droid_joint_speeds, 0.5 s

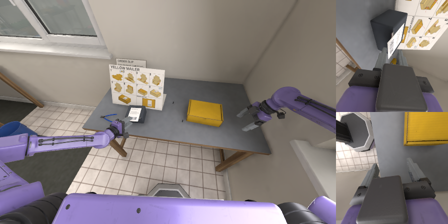R joints 131 73 35 94 -35 -83 -57, 486 -401 168, 1 34 -94, 100 -3 1, 80. L joints 113 69 22 121 -55 37 34, 518 266 92, 84 -35 -42, 39 -16 91, 30. Torso joints 765. Base. Camera 127 2 695, 62 2 -79, 4 -100 0

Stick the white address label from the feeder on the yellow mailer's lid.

[-0.01, -0.01, 0.00, -0.01, 0.01, 0.00, -0.01, 0.14, -0.05, -0.07, 0.04, -0.05, 0.01, 0.02, 0.04, 0.68, 0.000, 0.000, 0.000, 0.000]
